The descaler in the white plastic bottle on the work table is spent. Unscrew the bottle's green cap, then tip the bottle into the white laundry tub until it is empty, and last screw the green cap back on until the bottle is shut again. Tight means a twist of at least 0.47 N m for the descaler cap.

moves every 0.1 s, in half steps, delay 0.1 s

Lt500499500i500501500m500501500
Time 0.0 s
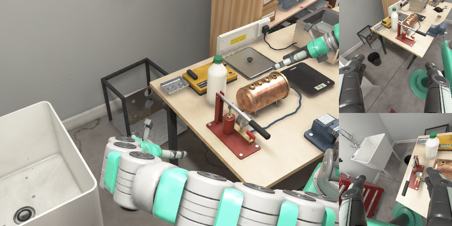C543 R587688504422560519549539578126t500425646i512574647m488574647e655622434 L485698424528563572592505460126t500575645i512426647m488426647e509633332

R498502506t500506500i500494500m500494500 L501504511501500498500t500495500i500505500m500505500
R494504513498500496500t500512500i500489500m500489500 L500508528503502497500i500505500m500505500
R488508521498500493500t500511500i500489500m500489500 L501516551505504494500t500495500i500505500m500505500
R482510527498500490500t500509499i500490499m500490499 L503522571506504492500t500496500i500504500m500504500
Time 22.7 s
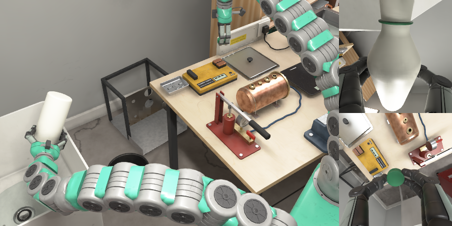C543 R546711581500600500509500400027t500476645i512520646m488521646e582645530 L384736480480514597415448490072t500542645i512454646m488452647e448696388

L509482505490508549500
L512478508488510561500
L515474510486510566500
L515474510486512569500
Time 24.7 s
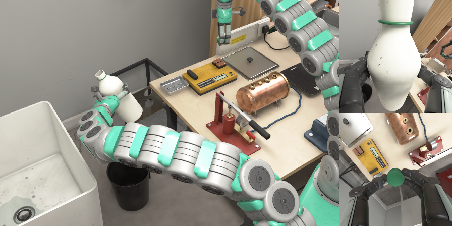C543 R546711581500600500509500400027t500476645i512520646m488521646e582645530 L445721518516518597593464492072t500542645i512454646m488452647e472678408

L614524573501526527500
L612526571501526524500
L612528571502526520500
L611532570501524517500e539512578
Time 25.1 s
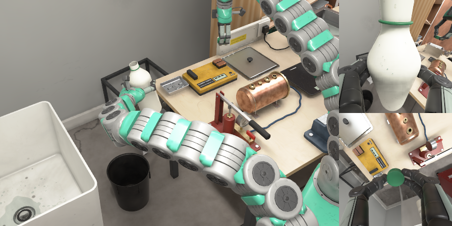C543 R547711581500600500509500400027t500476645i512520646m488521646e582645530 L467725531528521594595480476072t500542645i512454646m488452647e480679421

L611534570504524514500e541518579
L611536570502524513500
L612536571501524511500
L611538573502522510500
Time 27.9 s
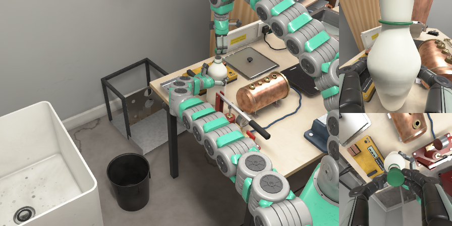C543 R545726584500600500509500400027t500476645i512520646m488520646e580651532 L546761586565528570573501432072t500542645i512454646m488452647e517723478

R497518503t500535482i500472487m500474488
R499512502t500529487i500476490m500478491
Rt500526489i500478491m500480492
R500502500
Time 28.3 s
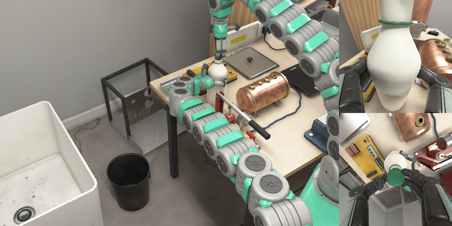C543 R544730585500600500509500400027t500476645i512520646m488521646e579653533 L546761586565528570573501432072t500542645i512454646m488452647e517723478

hold
hold
hold
R500504500
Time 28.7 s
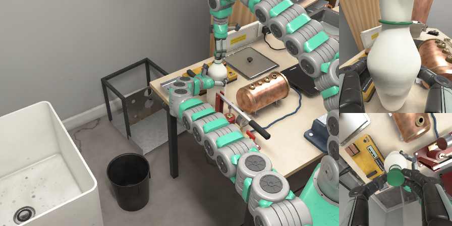C543 R544730585500600500509500400027t500476645i512520646m488521646e579653533 L546761586565528570573501432072t500542645i512454646m488452647e517723478

R500510500
R500512500
R499510502
R499506502
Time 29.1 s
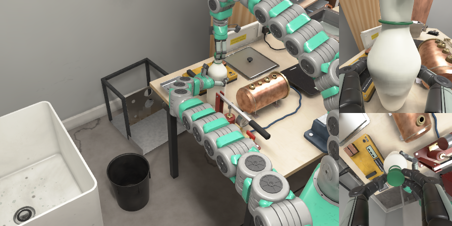C543 R544732585500600500509500400027t500476645i512520646m488521646e579654533 L546761586565528570573501432072t500542645i512454646m488452647e517723478

hold
hold
hold
hold
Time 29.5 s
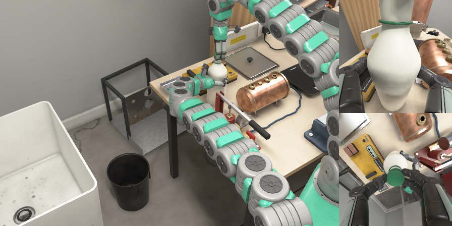C543 R544732585500600500509500400027t500476645i512520646m488521646e579654533 L546761586565528570573501432072t500542645i512454646m488452647e517723478

hold
R500502500
R500506500
R500506500
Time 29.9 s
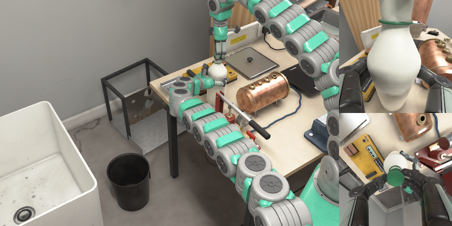C543 R544733585500600500509500400027t500476645i512520646m488521646e579654533 L546761586565528570573501432072t500542645i512454646m488452647e517723478

R500508500
R500508500
R501510498
R501510498
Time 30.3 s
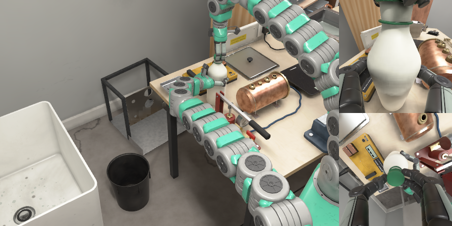C543 R544734585500600500509500400027t500476645i512520646m488521646e579655533 L546761586565528570573501432072t500542645i512454646m488452647e517723478

R501508498
R500506500
R500504500
hold
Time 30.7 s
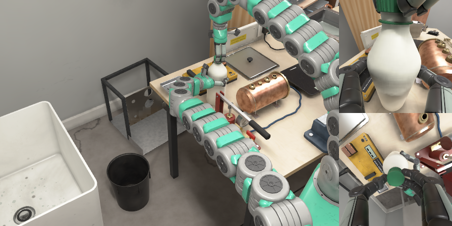C543 R544736585500600500509500400027t500476645i512520646m488521646e578655533 L546761586565528570573501432072t500542645i512454646m488452647e517723478

hold
R500502500500520500500
R500502500500542500500
R500502500500564500500
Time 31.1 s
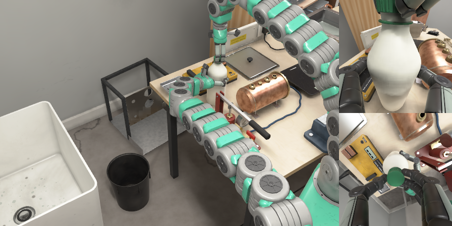C543 R544736585500600500500500400027t500476645i512520646m488521646e578655533 L546761586565528570573501432072t500542645i512454646m488452647e517723478

R500502500500580500500t500529487i500477490m500479492
R500502500500596500500t500530486i500475489m500477491
R500502500500610500500t500534483i500472487m500474489
R500502500500616500500t500537480i500470485m500472487
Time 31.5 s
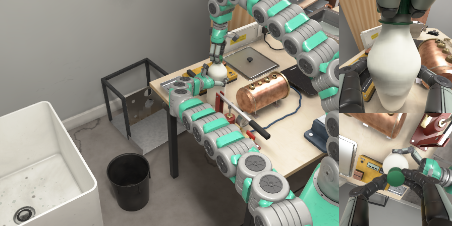C543 R544736585500600500443500418027t500476645i512520646m488521646e578654533 L546761586565528570573501432072t500542645i512454646m488452647e517723478

R499502502501616498500
R499502502501616498500i500470486
R499502502501618498500
R500502503500618500500
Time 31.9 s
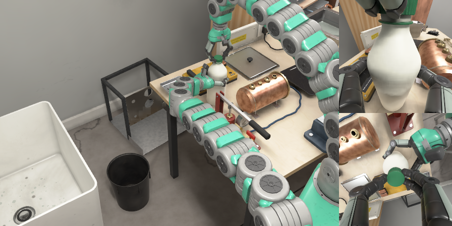C543 R544736585500600500401500486026t500477645i512520646m488521646e577653533 L546761586565528570573501432072t500542645i512454646m488452647e517723478

R502502501500618500500
R500502500501618498500
R499502502501618498500
R499502502500616500500
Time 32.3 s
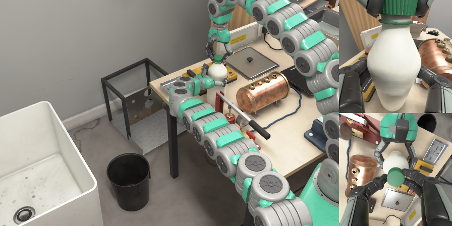C543 R544736585500600500424500565026t500477645i512520646m488521646e577653533 L546761586565528570573501432072t500542645i512454646m488452647e517723478

R502502501500616500500
R500502500500616500500
R500502500501618498500
R502502501500618500500
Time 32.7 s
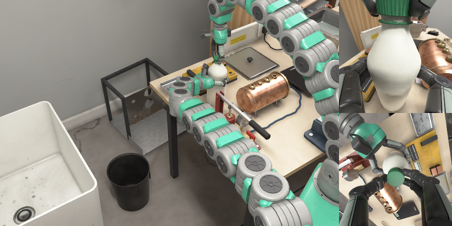C543 R544736585500600500486500599026t500477645i512520646m488521646e577653533 L546761586565528570573501432072t500542645i512454646m488452647e517724478

R502502501500618500500
R500502500500616500500
R500502500500612500500
R500502500500598500500
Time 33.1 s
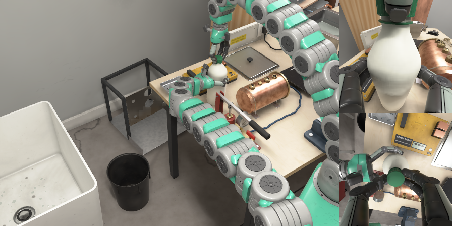C543 R544736585500600500571500570026t500477645i512520646m488521646e576652532 L546761586565528570573501432072t500542645i512454646m488452647e517724478

R500502500500578500500
R500502500500560500500
R500502500500546500500
R500502500500538500500
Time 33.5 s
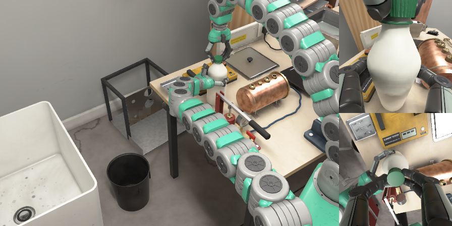C543 R544736585500600500596500529027t500477645i512520646m488521646e576652532 L546761586566528570573501431072t500542645i512454646m488452647e517724478

R500502500500534500500
R500502500500530500500
R500502500500528500500
R502502501500526500500
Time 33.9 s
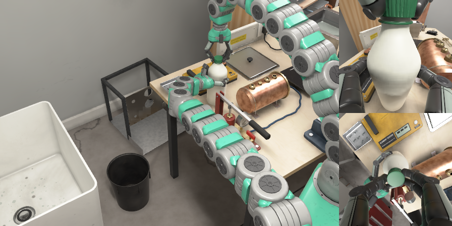C543 R544737585500600500600500505027t500477645i512520646m488521646e576652532 L546761585567528569572501430072t500542644i512454646m488452647e517725478

R502502501500524500500
hold
R500502500
hold
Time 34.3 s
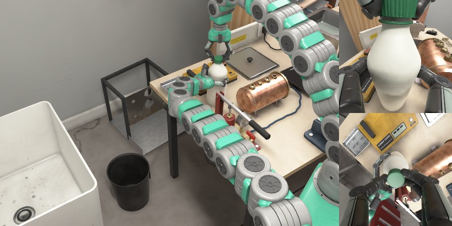C543 R544737585500600500600500493026t500477645i512519645m488522646e576652532 L546761585567528569572501430072t500542644i512454646m488452647e516725478

hold
Rt500520493i500485495m500484495 L499506502t500478496i500519498m500520498
R500500497500500500500t500501500i500500501m500499500 Lt500499500i500500501m500500501
R500500497500498500500t500499500i500501500m500501500 Lt500501500i500499500m500499500
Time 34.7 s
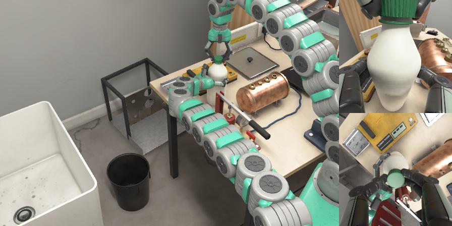C543 R544736585500600500600500493027t500476645i512519646m488523646e576652532 L546761585566528570572501431073t500543644i512454646m488452647e517724478

Rt500499500i500501500m500501500 Lt500501500i500498500m500498500
R500502500500498500500t500499500i500502500m500502500 L500502503t500501500i500498500m500498500
R500500500t500498500i500503500m500502500 L499498502t500501500i500497500m500498500
R500494500500500500500t500492500i500512500m500509500 Lt500510501i500492500m500492500
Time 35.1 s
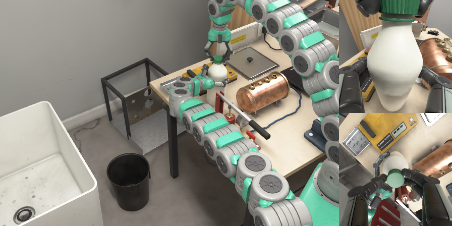C543 R544737585500600500600500494032t500473645i512521646m488525646e576652532 L546762586565528570573501432078t500546644i512452647m488450647e517724478

R500486500500504500500t500484499i500519500m500513500 L498496499t500518501i500488500m500487500
R500474500500506500500t500482500i500520500m500517500 L497496495t500519500i500485500m500484500
R501460498t500484500i500518500m500516500 L489494488t500511500i500491500m500491500
R504444493503500503500t500491500i500511500 L478492476t500503500m500497500
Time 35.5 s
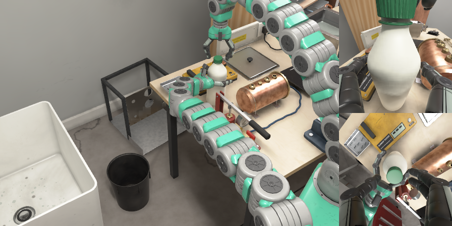C543 R544733585500600500600500491065t500457645i512540646m488539647e576651532 L545761585565528570573501432111t500564645i512438647m488435647e517723478

R509432484508500506500m500506500 L470486467m500502499
R516434472515500510500t500499500 L464478462
R521448466519500511500 L460482458
R524456460521500512500 L455478454
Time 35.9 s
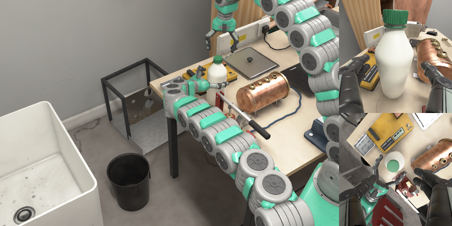C543 R547720581495600508599506492079t500451645i512548646m488547647e581641524 L539758578565528571573501432112t500565645i512436647m488436646e513715474

R525462458521500512500e540440406 L453468447499502502500
R527464455522500514500 L448456443
R527472462521500512500 L447442445
R517478470515500510500 L452432449
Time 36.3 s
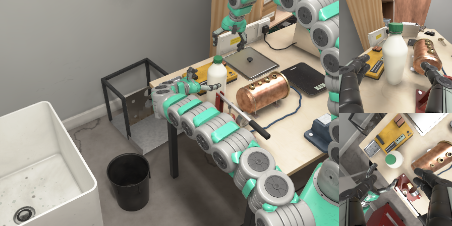C543 R552713573485596524598517494080t500451645i512548646m488547647e590628505 L528751567565528571574501432112t500565645i512436647m488436646e506705466

R509490484507500504500 L463438461
R502494494 L474452472
R500502500 L486474486
hold
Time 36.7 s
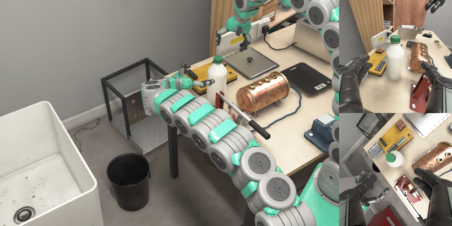C543 R553710570482594529598520495080t500451645i512548646m488547647e594624497 L521739560565528571573501432112t500565645i512436647m488436646e500693458

hold
hold
hold
hold
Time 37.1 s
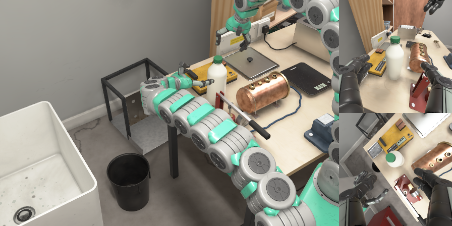C543 R553710570482594529598520495080t500451645i512548646m488547647e594624497 L521739559565529570573501432112t500565645i512436647m488436646e499693458

hold
hold
hold
hold
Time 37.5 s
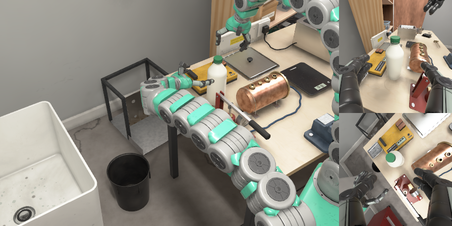C543 R553710570483594529598520495080t500451645i512548646m488547647e594625497 L521739559565529570573501432112t500565645i512436647m488436646e499693458

hold
hold
hold
hold
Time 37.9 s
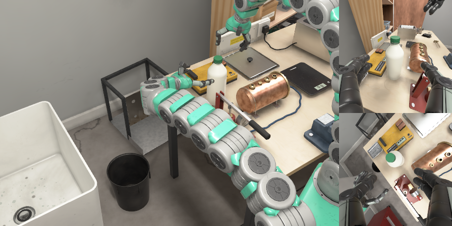C543 R553710570483594529598520495080t500451645i512548646m488547647e594625497 L521739559565529570573501432112t500565645i512436647m488436646e499693458

hold
hold
hold
hold
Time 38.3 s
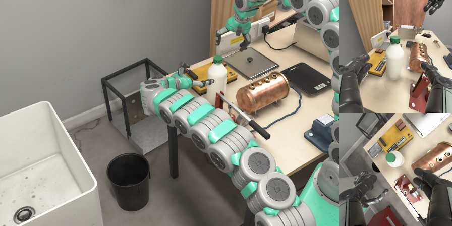C543 R553710570483594529598520495080t500451645i512548646m488547647e594625497 L521739559565529570573501432112t500565645i512436647m488436646e499693458

done
